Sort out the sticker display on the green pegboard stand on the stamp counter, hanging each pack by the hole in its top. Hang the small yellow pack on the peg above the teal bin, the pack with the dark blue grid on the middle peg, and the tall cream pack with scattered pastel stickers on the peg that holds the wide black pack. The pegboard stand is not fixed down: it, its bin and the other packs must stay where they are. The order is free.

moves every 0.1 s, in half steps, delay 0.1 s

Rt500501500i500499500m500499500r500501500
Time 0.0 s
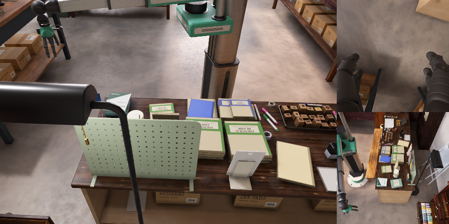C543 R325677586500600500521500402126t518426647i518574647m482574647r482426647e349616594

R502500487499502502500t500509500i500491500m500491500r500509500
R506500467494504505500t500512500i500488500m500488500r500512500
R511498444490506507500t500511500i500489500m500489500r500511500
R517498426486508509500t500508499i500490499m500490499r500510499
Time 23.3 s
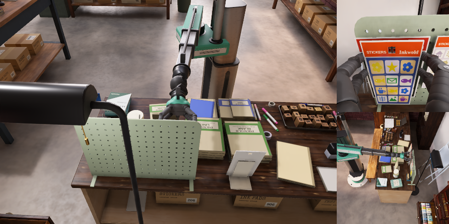C543 R506660399495511401400500505103t518439647i518558647m482558646r482439647e514653485

hold
hold
R500496507498500499500
R499494514
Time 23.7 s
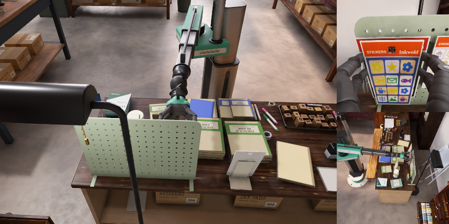C543 R506660400495511401400500505102t518439647i518558647m482558646r482439646e514653485

R499494519497502500500
R500496520
R503494517497500500500
R502492511
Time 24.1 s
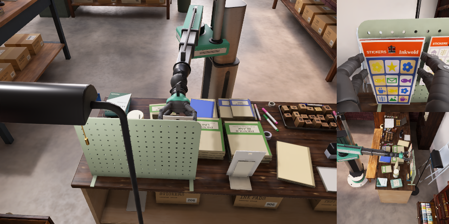C543 R506658404494509401400500506102t518439647i518558647m482558646r482439646e514653489

R499492509497500500500
R500490510494500501500
R501492518
R500494524497500500500
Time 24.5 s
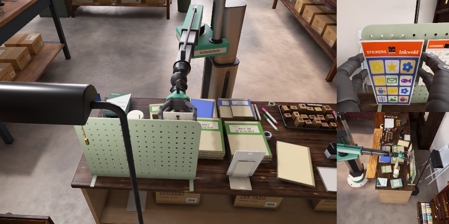C543 R506656406494506400400500506102t518439647i518558647m482558646r482439646e514653492

R483496530
R462500529
R438504521503498500500
R417508512
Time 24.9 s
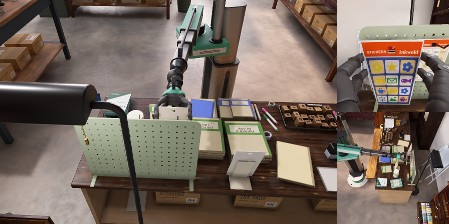C543 R498656412495506400400500505102t518439647i518558647m482558646r482439646e507653498

R406510506504498501500
R406510506504498501500
R419510503504498501500
R434508499
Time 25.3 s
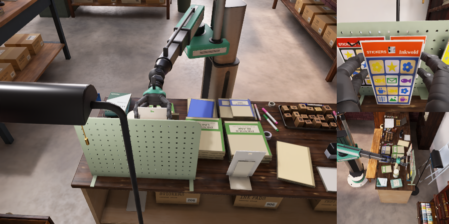C543 R479658414497509400400499503102t518439647i518558647m482558646r482439646e489653498

R457506491503500500500
R476504485
R492500487
R498500496
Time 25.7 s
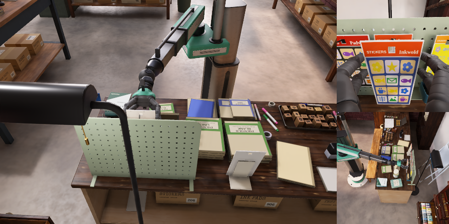C543 R472659411497511401400499503102t518439647i518558647m482558646r482439646e483653496

hold
R500500500
R500498500
R500490500e500492500
R500480500e500482500
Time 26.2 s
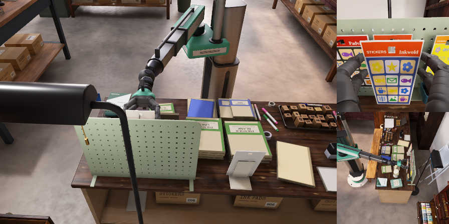C543 R472659411497510401400499503102t518439647i518558647m482558646r482439646e483652496

R500476500e498476499
R500484500e500484500
hold
hold
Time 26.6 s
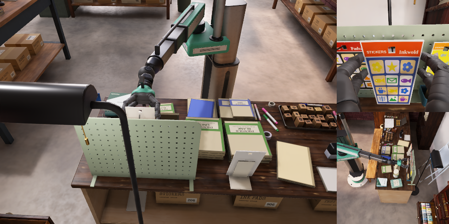C543 R472655411497511401400499503102t518439647i518558647m482558646r482439646e483648496

R500500497
R500502490
R499506482503498500500
R500508480
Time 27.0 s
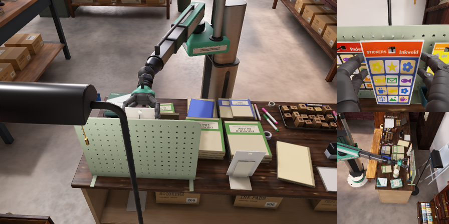C543 R472656409497512401400500503102t518439647i518558647m482558646r482439646e483648493

R499508484504500501500
R500510490504500501500
R499510492506500499500
R498510489
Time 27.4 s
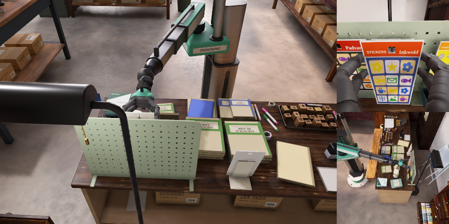C543 R472658406497515401400499503102t518439647i518558647m482558646r482439646e482648490

R501508486503500500500
R501504481502500501500
R500504480502500501500
R499506482503500500500
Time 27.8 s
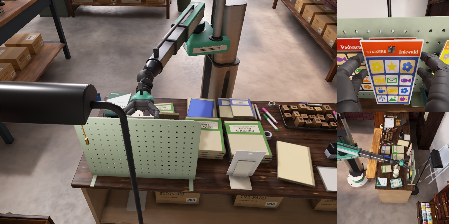C543 R472659403497517401400499503102t518439647i518558647m482558646r482439646e482648486

R499506487503500500500
R500504493
hold
hold
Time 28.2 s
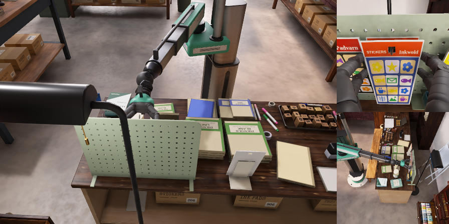C543 R472660401497518402400499503102t518439647i518558647m482558646r482439646e482648484

hold
Rm500499500
Rt500501500m500500501r500500501
Rt500498500i500502500m500502500r500498500
Rt500497500i500503500m500503500r500497500
Rt500495500i500505500m500504500r500496500
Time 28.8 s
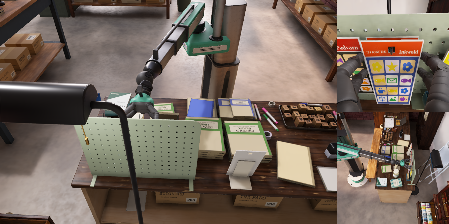C543 R472660401497518402400499503105t518438647i518559647m482560646r482438647e482648484

Rt500495500i500508500m500508500r500495500
hold
Rm500504500
hold
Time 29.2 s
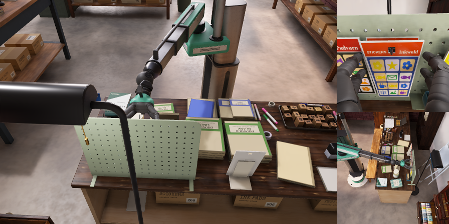C543 R472660401497518402400499503118t518433647i518567647m482567646r482433647e482648484

hold
hold
hold
R501500516
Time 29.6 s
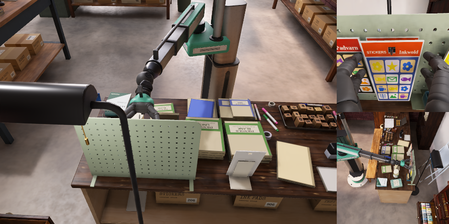C543 R472660401497518402400499503119t518433647i518567647m482568646r482433647e482648484

R501500533
R505500548
R513500554
R534502545
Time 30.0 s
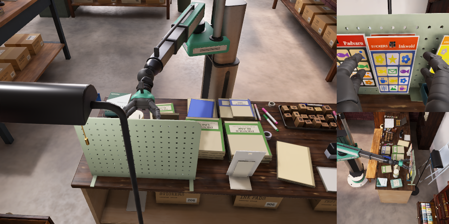C543 R473660410497518402400499503119t518433647i518567647m482568646r482433647e484648494

R558504529
R582506510503500500500
R596506500
R602504495503502500500
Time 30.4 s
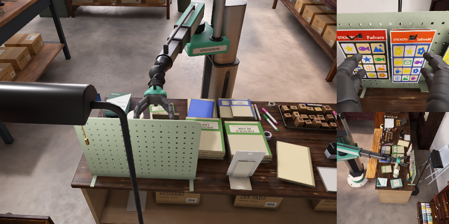C543 R490661414497520402400499503119t518433647i518567647m482568646r482433647e499648498

R602506495
R604506494503500500500
R604506494
R604504494503500500500
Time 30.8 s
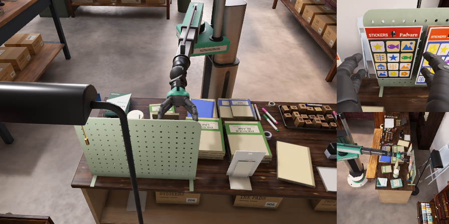C543 R513662412496521402400499504119t518433647i518567647m482568646r482433647e519649497

R604504496503500500500
R602506495503502500500
R602506495504502498500
R604506494
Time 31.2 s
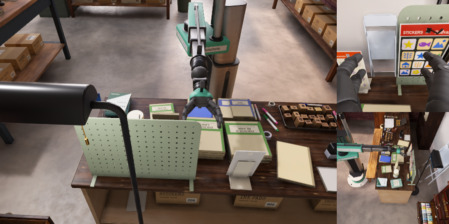C543 R536663411495523403400500505119t518433647i518567647m482568646r482433647e539649496

R604504494503500500500
R602504495504500501500
R602504495
R596504493503500500500
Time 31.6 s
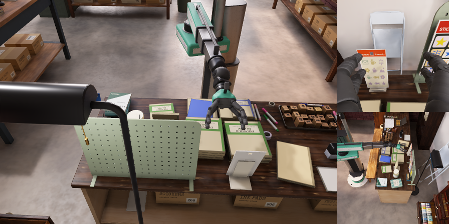C543 R558664410495525403400499505119t518433647i518567647m482568646r482433647e559648494

R583506488
R556504474501500498500
R531504461
R512502459
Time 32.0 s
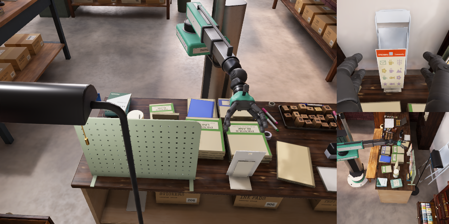C543 R572665405495527404400500505119t518433647i518567647m482568646r482433647e571648489

R501500471
R498500486
hold
hold
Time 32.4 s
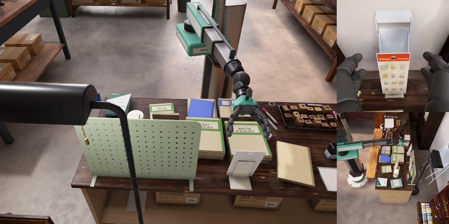C543 R572665401495527404400500505119t518433647i518567647m482568646r482433647e571648485

R498502499
R498510499e500512500
R500526500e500526500
R500542500e501538498
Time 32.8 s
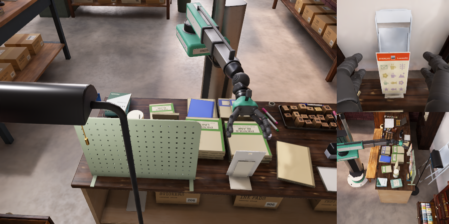C543 R572667401495526404400500505119t518433647i518567647m482568646r482433647e571651485

R500552500e501544498
R500554500e501544498
R500552500e501544498
R500546500e501542498
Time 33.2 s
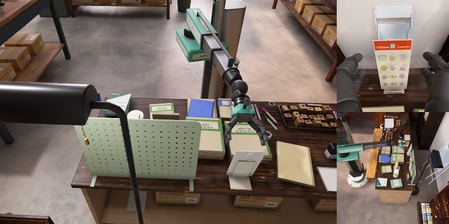C543 R572678401495528404400500505119t518433647i518567647m482568646r482433647e571661484

R500532500e502538501
hold
hold
R500498500
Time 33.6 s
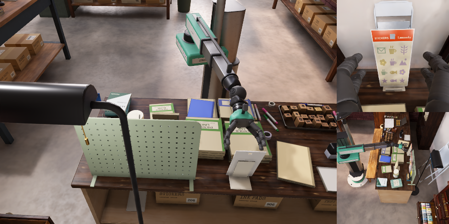C543 R572682401495526404400500505119t518433647i518567647m482568646r482433647e571666485

hold
hold
R499500484
R498500469
R496500458500502500500
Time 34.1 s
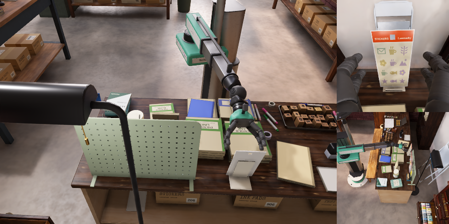C543 R572682398495526404400500505119t518433647i518567647m482568646r482433647e571666481

R497500456
R498500459
R499500467
R500500473
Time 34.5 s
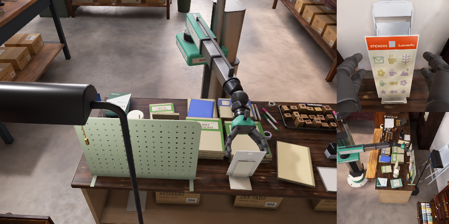C543 R571682389494526404400500506119t518433647i518567647m482568646r482433647e571666472

R499500477
R499500487
hold
R500500500
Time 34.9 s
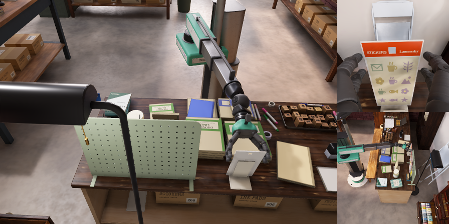C543 R571682385494527404400500506119t518433647i518567647m482568646r482433647e571666469

hold
Rt500505500i500496500m500495500r500504500
Rr500505500
Ri500496500m500495500r500505500
Rt500502500i500496500m500495500r500505500
Ri500496500m500495500r500505500
Rt500502500i500496500m500495500r500505500
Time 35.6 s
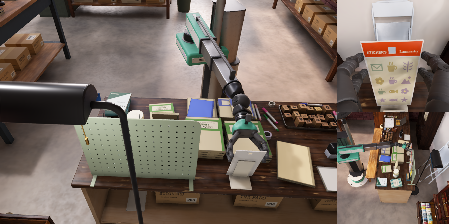C543 R571682385494527404400500506107t518438647i518561647m482560647r482439647e571666469

Rt500503500i500496500m500499500r500500499
Rt500503500i500496500r500499500
Rt500503500i500496500
Rt500499500i500500499m500499501r500502501
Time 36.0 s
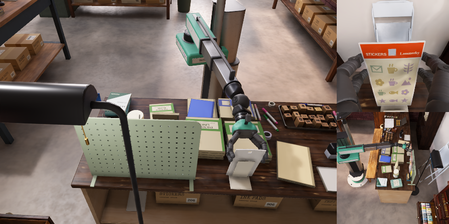C543 R571682385494527404400500506100t518441647i518557647m482559646r482440646e571666469

Rt500499500i500499500m500497501r500504501
Rt500501500r500504500
Rt500501500m500497500
hold
